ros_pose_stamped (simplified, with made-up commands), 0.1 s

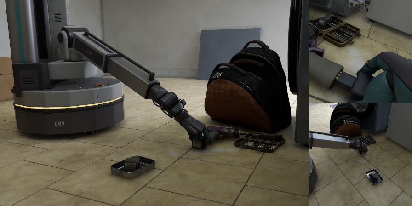R 658 -512 32, 19 29 -94, 79 -61 -2, 48, tips 15 17 122, 23 80 123, 6 80 123, -8 29 64, -17 31 57. Camera 396 -1886 478, 5 98 -19, 100 -5 -3
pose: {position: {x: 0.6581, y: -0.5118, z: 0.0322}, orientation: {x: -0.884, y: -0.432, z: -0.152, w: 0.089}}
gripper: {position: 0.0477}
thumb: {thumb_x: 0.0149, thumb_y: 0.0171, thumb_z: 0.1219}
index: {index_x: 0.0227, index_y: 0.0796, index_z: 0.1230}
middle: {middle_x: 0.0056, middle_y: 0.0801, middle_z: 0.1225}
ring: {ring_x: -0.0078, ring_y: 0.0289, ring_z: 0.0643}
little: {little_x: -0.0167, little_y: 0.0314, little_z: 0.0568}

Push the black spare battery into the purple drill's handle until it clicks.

pose: {position: {x: 0.6620, y: -0.5071, z: 0.0329}, orientation: {x: -0.879, y: -0.430, z: -0.177, w: 0.101}}
gripper: {position: 0.0330}
thumb: {thumb_x: 0.0171, thumb_y: 0.0436, thumb_z: 0.1138}
index: {index_x: 0.0224, index_y: 0.0690, index_z: 0.1221}
middle: {middle_x: 0.0054, middle_y: 0.0647, middle_z: 0.1185}
ring: {ring_x: -0.0086, ring_y: 0.0295, ring_z: 0.0632}
little: {little_x: -0.0159, little_y: 0.0314, little_z: 0.0576}
